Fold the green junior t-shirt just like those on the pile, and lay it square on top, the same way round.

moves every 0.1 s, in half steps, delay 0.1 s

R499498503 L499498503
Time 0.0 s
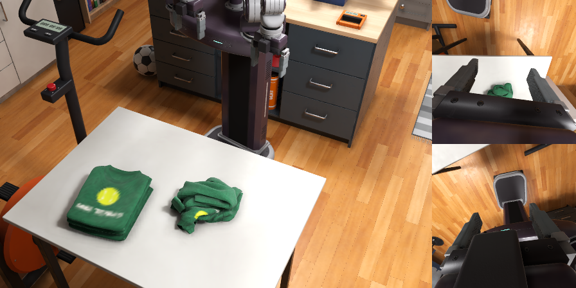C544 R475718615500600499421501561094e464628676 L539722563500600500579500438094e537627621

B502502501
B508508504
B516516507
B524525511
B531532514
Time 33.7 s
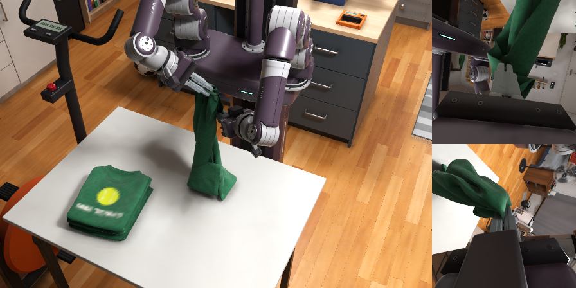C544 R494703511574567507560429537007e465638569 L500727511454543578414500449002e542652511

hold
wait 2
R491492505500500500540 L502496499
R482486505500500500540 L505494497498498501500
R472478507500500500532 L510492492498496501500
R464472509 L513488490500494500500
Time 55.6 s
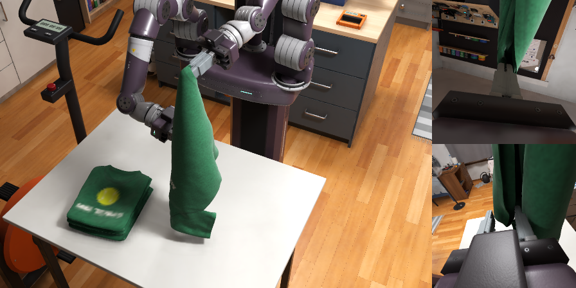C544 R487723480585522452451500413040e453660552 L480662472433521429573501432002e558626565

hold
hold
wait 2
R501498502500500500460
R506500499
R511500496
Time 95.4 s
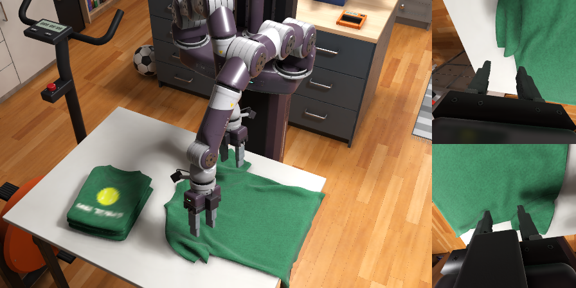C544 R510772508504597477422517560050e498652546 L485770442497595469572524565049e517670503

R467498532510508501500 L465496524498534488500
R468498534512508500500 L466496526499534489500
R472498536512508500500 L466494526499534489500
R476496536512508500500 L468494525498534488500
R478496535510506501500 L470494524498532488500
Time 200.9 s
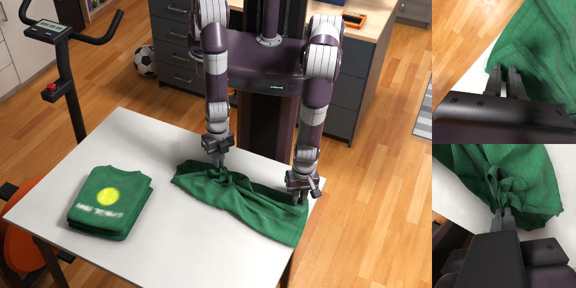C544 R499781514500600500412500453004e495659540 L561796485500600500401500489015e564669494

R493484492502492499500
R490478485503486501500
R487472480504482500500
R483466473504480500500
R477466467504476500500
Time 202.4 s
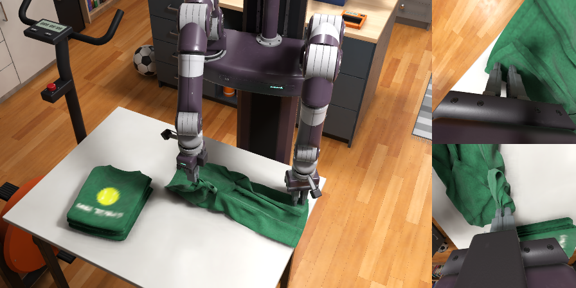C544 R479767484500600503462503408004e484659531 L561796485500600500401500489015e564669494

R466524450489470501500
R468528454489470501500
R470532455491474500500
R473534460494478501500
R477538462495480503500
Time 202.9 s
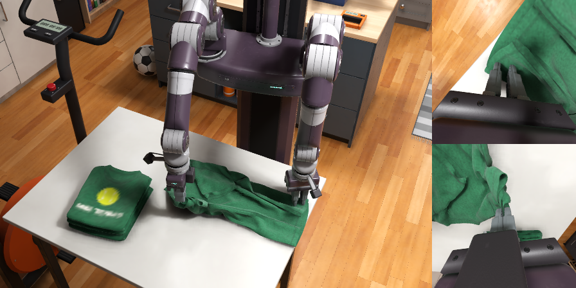C544 R470775471500600497487497401004e479670524 L561796485500600500401500489015e564669494

R479538466495482503500
R483538473495486503500
R486534478496488500500
R491526484496490500500
R494518490497492502500
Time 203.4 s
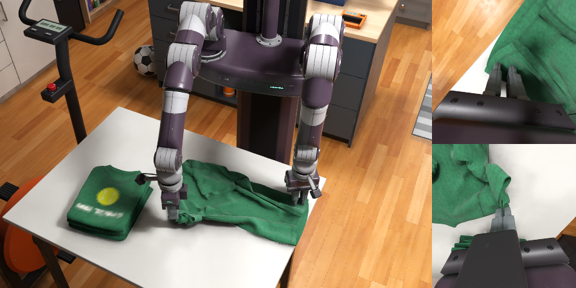C544 R465785463499600495502495400004e476683520 L561796485500600500401500489015e564669494

R498510497
hold
hold
hold
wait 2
L499486503500502500500
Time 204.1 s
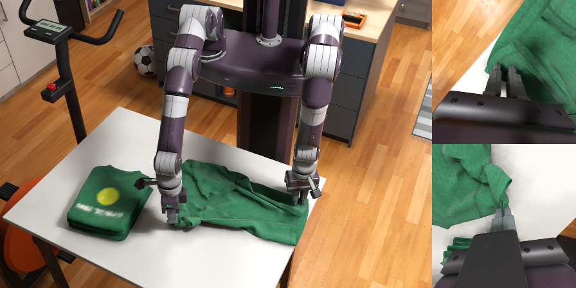C544 R465787462499600493504493400004e475686519 L561796485500600500401500489015e564669494

L497470504
L495454507498504501500
L491446512500506500500
L482450517500510500500
L469456522500512500500
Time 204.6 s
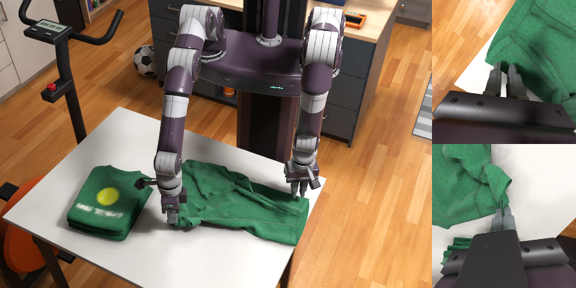C544 R465787462499600493504494400004e475686519 L559786487500600500400500493015e563661498

L454462532500514500500
L442466539500514500500
L434474546502514499500
L430482548502514499500
L431490550500516500500
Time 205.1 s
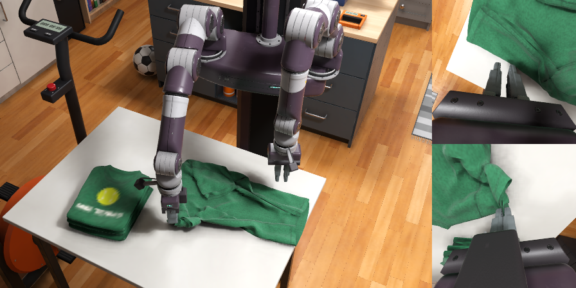C544 R465787462499600493504494400004e475686519 L545777496500600500400500506015e553652507

L436494549500518500500
L440498549500520500500
L442502548501520502500
L446504546501518502500
L452506541500516500500
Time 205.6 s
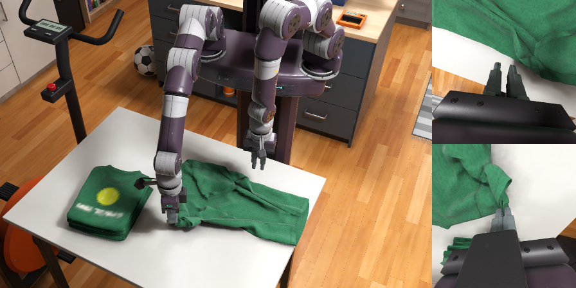C544 R465787462499600493504493400004e475686519 L528777509500600499402500522015e539651518

L462504530500512500500
L474504523501510502500
L487504514
hold
L501498502500500500500
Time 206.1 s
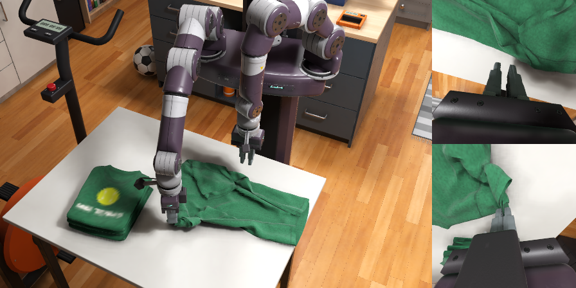C544 R465787462499600493504493400004e475686519 L520778515500600500405500531015e532652523

hold
hold
L487502505500502500540
L472508511500506500540
L460516515500510500540
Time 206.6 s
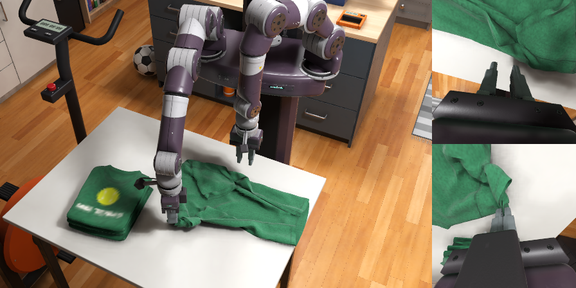C544 R465787462499600493504493400004e475686519 L519778515500600500405500532042e531653524

L453522519500512500525
L458528519500510500500
L463534516498510501500
L470542512499508503500
L476546511501506502500
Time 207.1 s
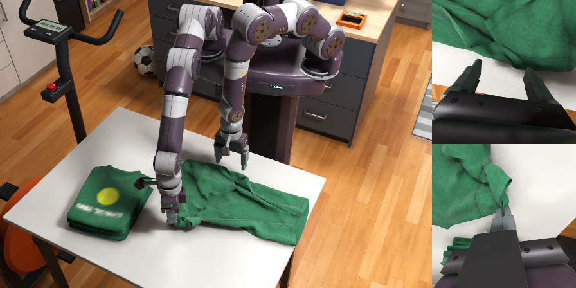C544 R465787462499600493504493400004e475686519 L507786519501600500409501541080e522660528

L484542509
L492534507498502501500
L497520504498502501500
hold
hold
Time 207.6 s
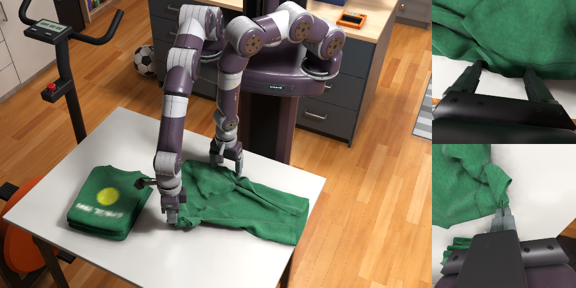C544 R465787462499600493504493400004e475686519 L504795521501600500410501543080e518670528

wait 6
L503500501
hold
hold
L501500502
hold
hold
L503500501
L503502501
hold
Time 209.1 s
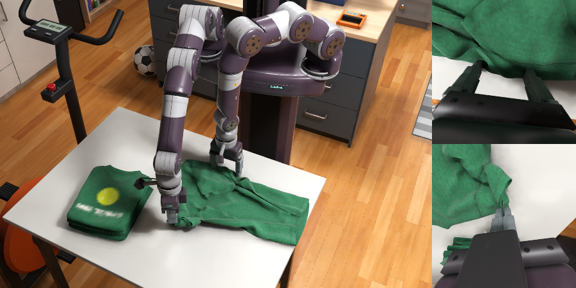C544 R465787462499600493504493400004e475686519 L504795521500600500410500543080e518670528

hold
hold
hold
L501500502
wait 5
R499500498 L506502506
R498504497 L508502510
R496508493 L508500514
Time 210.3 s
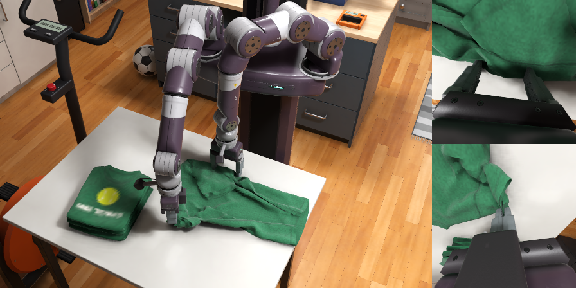C544 R464787461499600493504494400004e475686519 L505796521500600500410500543080e517671528

R495510491 L510498517
R495512491 L511500519
R494510490 L511500519
R494508494 L510500517501500502500
R497506495 L510500513
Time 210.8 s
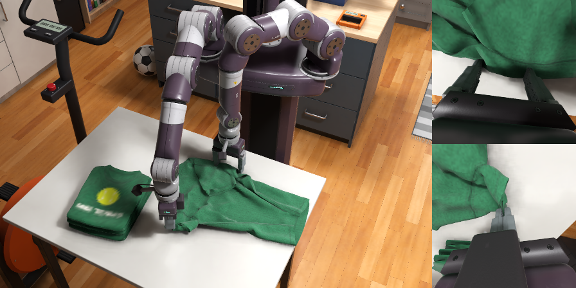C544 R463790459499600494504494400004e474692517 L507796525500600500410500543080e517670530

R499502498
hold
hold
hold
L505488504500500500460
L507478505500500500490
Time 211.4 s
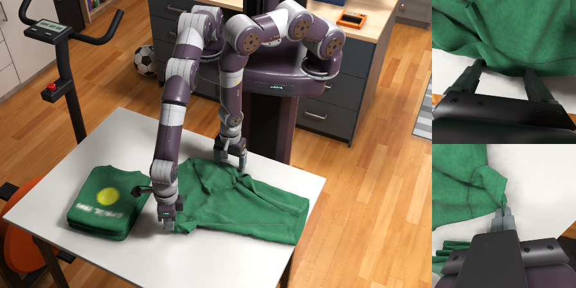C544 R462791458499600493504493400004e474693517 L507796526499600500410500543080e517670531

L509468504500500500490
L513462502499500498468
L521462493499496498500
L531470481500492500500
L537478468500490500500
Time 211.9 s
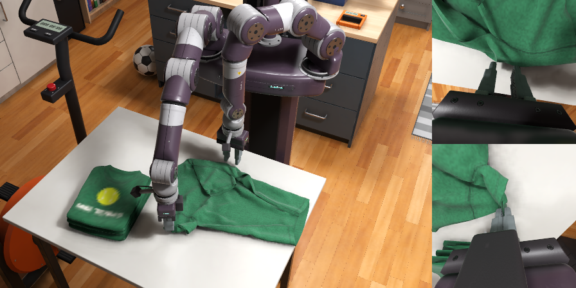C544 R462791458499600493504493400004e474693517 L510788526500600500409500542030e520662531

L543486462500490500500
L546496459500490500500
L546504459499492498500
L540512462499492498500
L531518465500492500500
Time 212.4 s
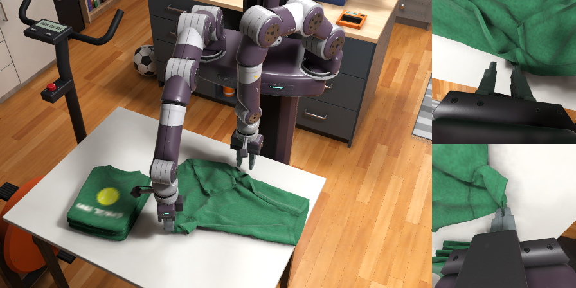C544 R462791458499600493504493400004e474693517 L521786516500600500406500534030e529660522

L519526476
L506532485499498498500
L498530492
L499524498
L500512500498500501500
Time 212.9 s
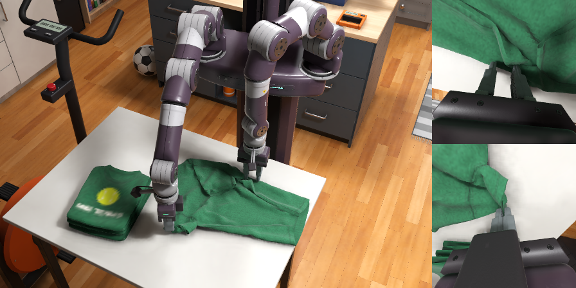C544 R462791458499600493504493400004e474693517 L526793510501600500405501530030e532667517

hold
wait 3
L501500502
hold
L503502501
hold
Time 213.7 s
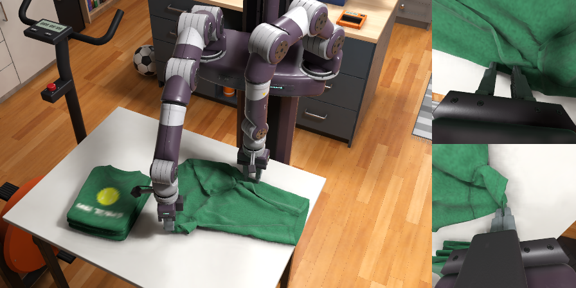C544 R462791458499600493504493400004e474693517 L525795510500600500405500530029e533669517

hold
L502500503
hold
L501502502
hold
hold
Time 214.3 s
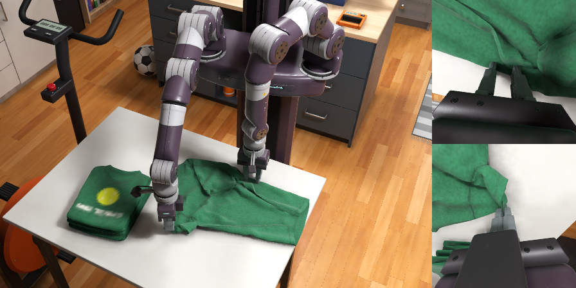C544 R462791458499600493504493400004e474693517 L525796510500600500405500530029e533669517

hold
hold
hold
hold
hold
L501502502
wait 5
R498498497496500500500 L502502503
R495500491491500500500
R494500490489500501500 L505502504
R490500487486500503500 L506502506
R490500485484500504500 L504502507
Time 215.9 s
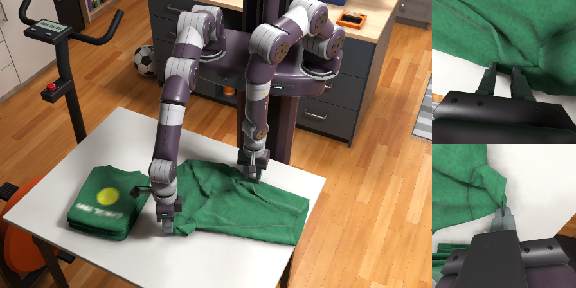C544 R461791456498599487504487401004e473693518 L526796510500600499405500530030e533670518

R491498484486500503500 L505502509
R493498488488500502500 L506502506502500499500
R494498490489500501500 L505502504
hold
R499498498497500502500
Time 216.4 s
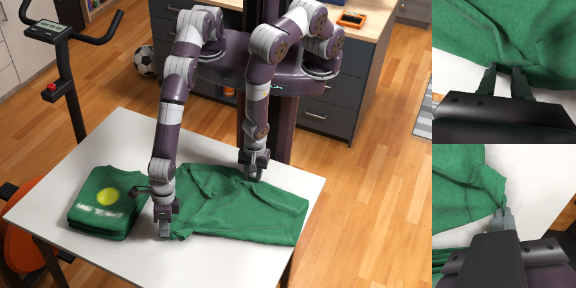C544 R459792452496597477504477403004e473692519 L526796511500600500405500530030e533669517

R501498502
hold
hold
hold
R497500495500500500530
R496498489501498502500
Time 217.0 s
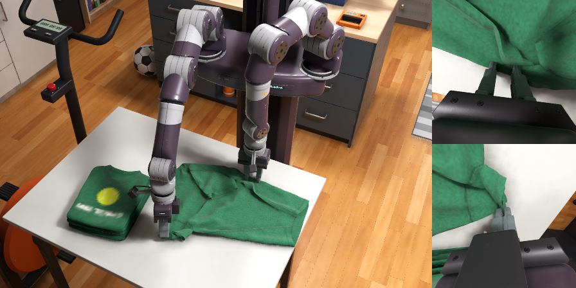C544 R459792452496597476504476403004e473692519 L526796511500600500405500530030e533669517

R500482488503498501500
R506464490504498500500
R514450501504498500500
R521444513506496499500
R526452522508494498500
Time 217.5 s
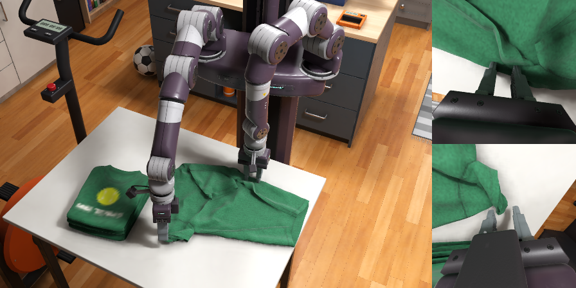C544 R459786450496598479506479402034e473690518 L526796511500600500405500530030e533669517

R529464527511494499500
R531474531511494499500
R534482536511494499500
R537486539508494498500
R540488544508494498500
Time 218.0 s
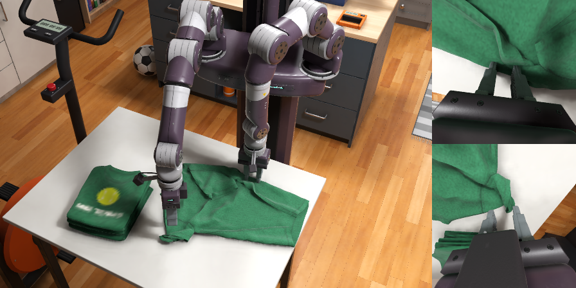C544 R466777457498599486511486402034e477679520 L526796511500600500405500530030e533669517

R541490546508494498500
R539494545509494500500
R532496537506496499500
R524498528504498500500
R513498516
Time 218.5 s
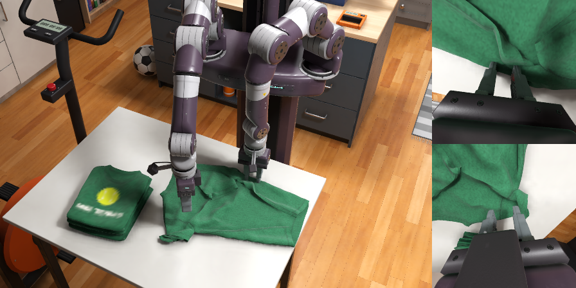C544 R476775468499600492516492402034e482671523 L526796511500600500405500530030e533669517

R504498507502498499500
hold
hold
R506498506 L504492503500500500530
R509498509 L504478503
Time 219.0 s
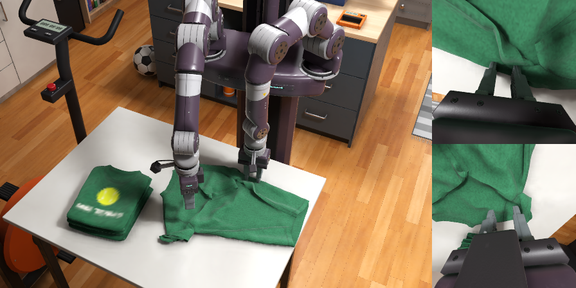C544 R477775469499600493517493402034e482670524 L526796511500600500405500530030e533669517

R513498516502498499500 L505466502
R517498518504496500500 L506458499499500498500
R521498521503494501500 L507462492
R523498524502494499500 L512470484501496497500
R523500524502494499500 L515478469502494499500
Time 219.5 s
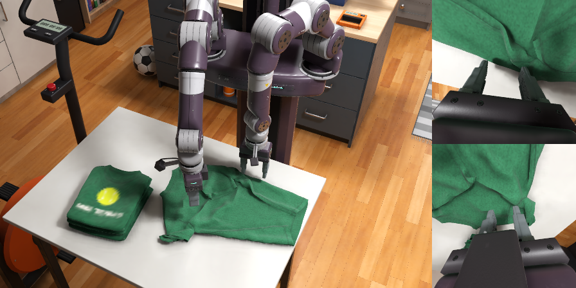C544 R481775473499600495519495402034e484669525 L527787510500600499405500530060e535661518

R524502523503494501500 L517480452500494500500
R524502523504494500500 L521484438500492500500
R525502525504494500500 L523486430500492500500
R526502527502494499500 L522490428500492500500
R526502527502492499500 L523494430500492500500
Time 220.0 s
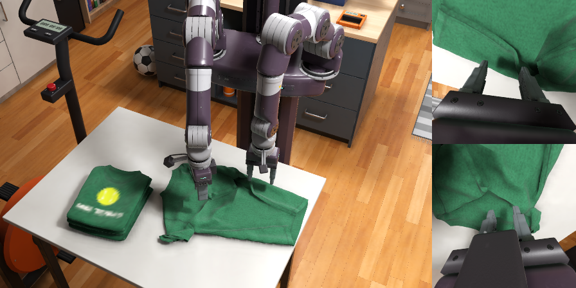C544 R487776479500600497524498403034e488666527 L532783497500600500403500524060e541657509

R528504530503492501500 L524500432500492500500
R531508531503490501500 L527506433497490499500
R534512532502490499500 L530514435497490499500
R533516534502490499500 L529520441497490499500
R531518531502490499500 L520526454499490498500
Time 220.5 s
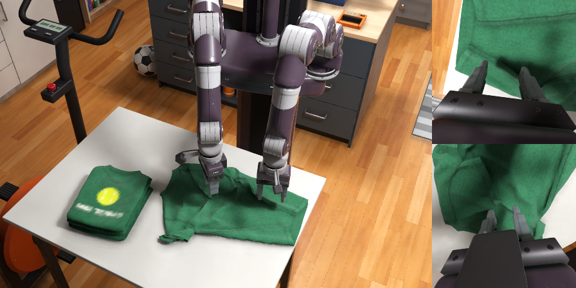C544 R495778487500600499532499405034e492665529 L539784478500600501401500516060e550661500

R525518525502490499500 L511528471499492498500
R518520520502492499500 L504534486498496501500
R512518514500494500500 L501538497
R509514509500496500500 L501534502
R506510506 L499526503
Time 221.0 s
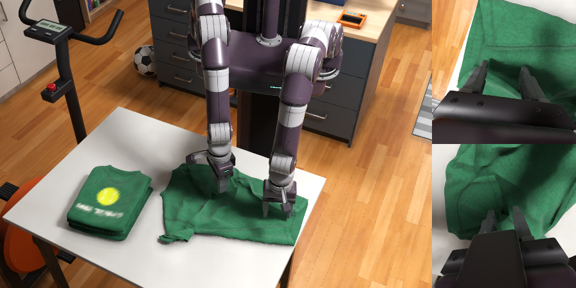C544 R501784492500600500540500408034e496667529 L542792471500600501401500510060e552671495

R502506503 L498512501
hold
R499498503 L501498502
hold
hold
hold
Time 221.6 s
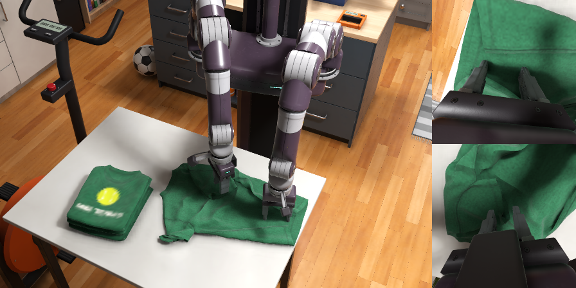C544 R501785493500600500540500409034e497668529 L542796471500600500401500510060e552674494

L498498501
L497498502
hold
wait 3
R494494501500504500521
R485490497500510500500
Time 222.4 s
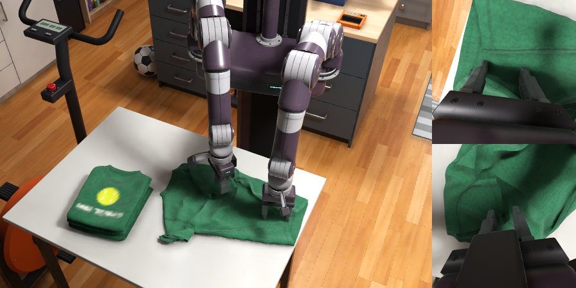C544 R501785493500600500540500408037e497668529 L541796471500600500401500510060e552674494

R474488494500518500500
R467486493500524500500
R459486493498530501500
R456488490498532501500
R453492489500534500500
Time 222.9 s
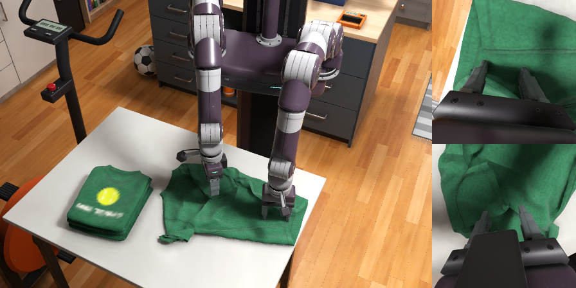C544 R493782491500600500520500402055e492667529 L541796471500600500401500510060e552674494

R451498490500536500500
R448504492500534500500
R445506492500534500500
R448510492499534503500
R451514495499534503500
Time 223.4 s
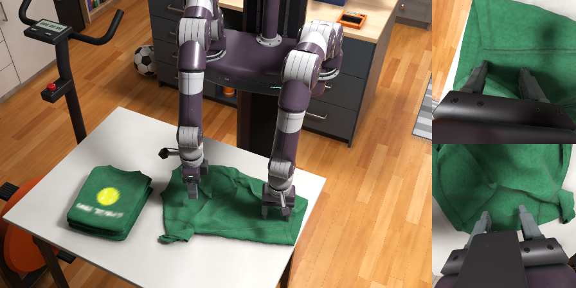C544 R479783487501600500488500401055e483668527 L541796471500600500401500510060e552674494

R459520496500532500500
R466524496500530500500
R475532496499522503500
R483538498499514503500
R491536500498508501500
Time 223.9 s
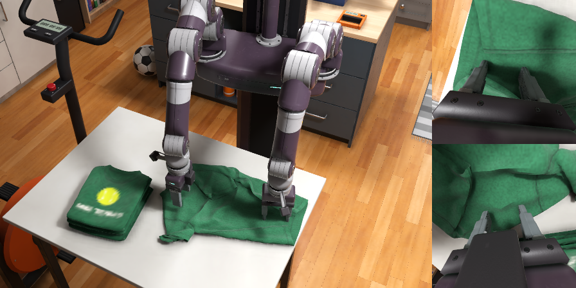C544 R469790486500600500463500407055e477675525 L541796471500600500401500510060e552674494

R496528500498506501500
R498514501
hold
R499498503
hold
L501498502
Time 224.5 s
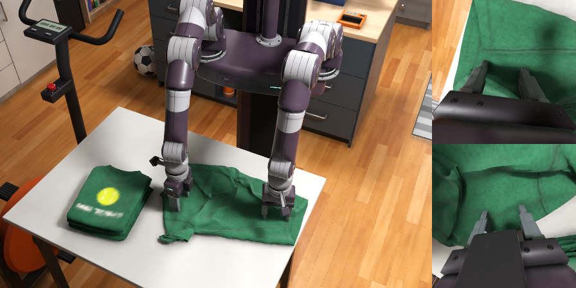C544 R468795485500600500460500408055e476680524 L541796471500600500401500510060e552674494

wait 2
R501500502 L501500502
R501502502
L501502502
R501500502
R501500502
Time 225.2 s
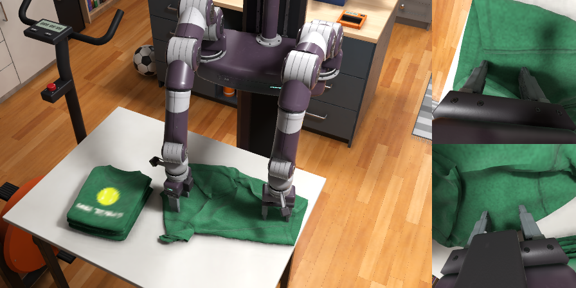C544 R468796485500600500460500408055e476681524 L541796471500600500401500510060e552674494

hold
R501502502
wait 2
L501502502
R501502502
L501500502
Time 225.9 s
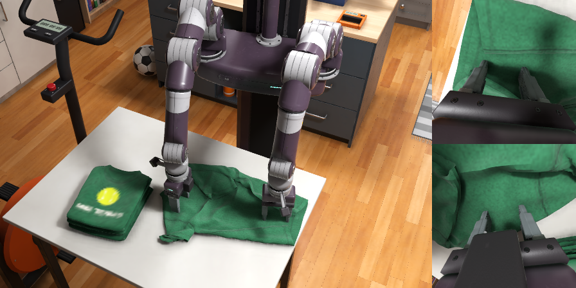C544 R468796485500600500460500408055e476681524 L541796471500600500401500510060e552674494

R501500502
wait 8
R497502504
R496502505
R493500508
R492502511502500499500
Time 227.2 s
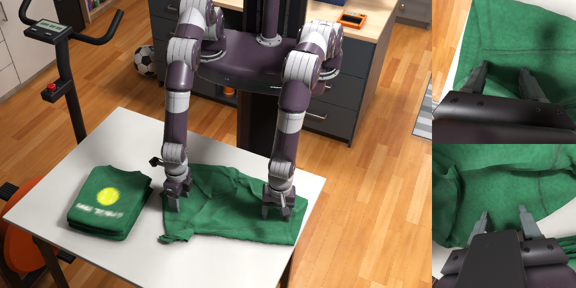C544 R468796486500600499460499408055e475681524 L542796471500600500401500510060e552674494

R491502512
R490500510
R491502509
R493502508
hold
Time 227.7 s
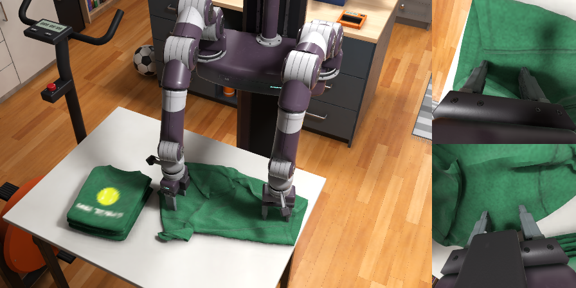C544 R465796488500600500460500408055e473681524 L541796471500600500401500510060e552674494

hold
hold
hold
R502488503500502500490
R504474503500506500490
R509462504500510500490
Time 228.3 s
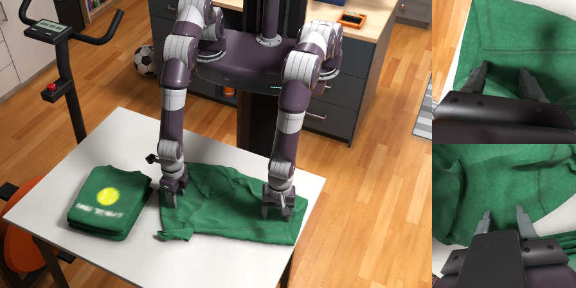C544 R465795488500600500459500409045e473680525 L541796471500600500401500510060e552674494

R516456507500514500485
R529460511503520501500
R543468515503524501500
R554476518500526500500
R557484521500528500500
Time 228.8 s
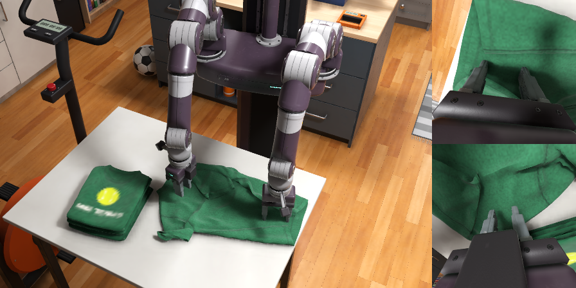C544 R472785491500600500444500417030e478670527 L541796471500600500401500510060e552674494

R554496523502528499500
R547508522502524499500
R537512518500520500500
R527512515500514500500
R515508510
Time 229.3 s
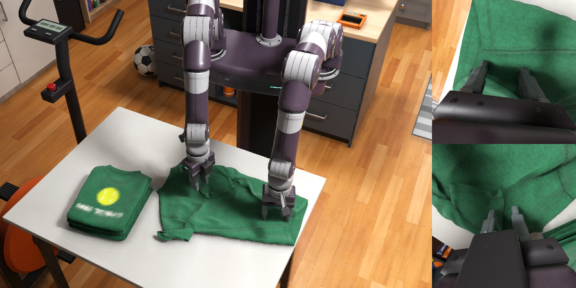C544 R485786496499600500427500432030e486668529 L541796471500600500401500510060e552674494

hold
hold
hold
R501506502499502498500
R501516502
R498524501500504500500
